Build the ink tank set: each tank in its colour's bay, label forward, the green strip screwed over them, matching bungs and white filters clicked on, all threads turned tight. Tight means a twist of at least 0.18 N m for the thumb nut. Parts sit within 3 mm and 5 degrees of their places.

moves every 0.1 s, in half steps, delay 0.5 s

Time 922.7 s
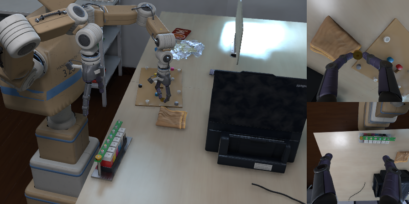C533 R453680525500600500525500597126t500426646i500574647e410606488 L515756648501600500443500582021t500519646i500481647e493664691

L432474425500508500500e499476417
L434474424498506501500e491472413
L433472422498506501500e486466412
L431476423499508503500
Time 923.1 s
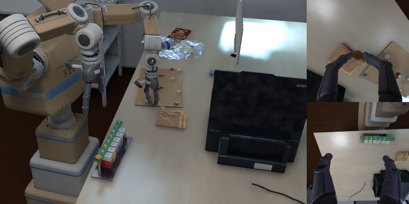C533 R453680524500600500525500597126t500426646i500574647e410606488 L501751631501600500448500585021t500519646i500481647e496657678

L432482425501508502500
L437488429500506500500
L445496441498504501500
L459502455498504501500
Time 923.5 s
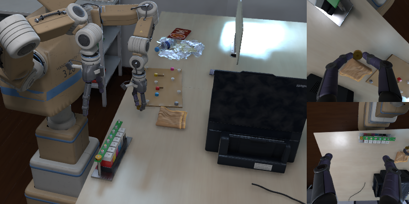C533 R453679524500600500525500597126t500426646i500574647e410605488 L487745614501600500452500588021t500519646i500481647e496651660

L478502476
hold
L499498503
hold
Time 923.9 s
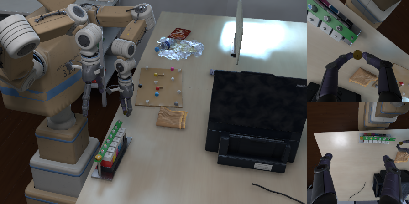C533 R453680524500600500525500597126t500426646i500574647e410606488 L473742598500600501457499590021t500519646i500481647e491649641

hold
hold
L501498504
hold
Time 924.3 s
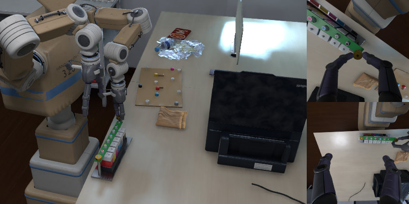C533 R453680524500600500525500597126t500426646i500574647e411606488 L468743591500600501459499591021t500519646i500481647e488650634

L501498504
hold
hold
hold
hold
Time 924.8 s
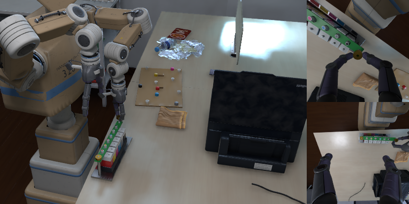C533 R453680524500600500525500597126t500426646i500574647e410606488 L468743591500600500459500591021t500519646i500481647e488650635

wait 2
L495504503
L493512504
L494514506
L498510504
L498508501
L498508501
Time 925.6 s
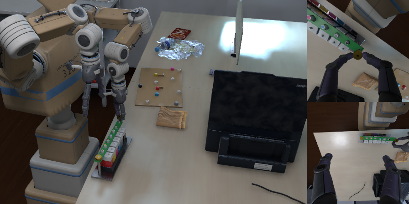C533 R453680524500600500525500597126t500426646i500574647e411606488 L468743592500600500459500591021t500519646i500481647e488650635

L499506503
L499504503
L498502501
hold
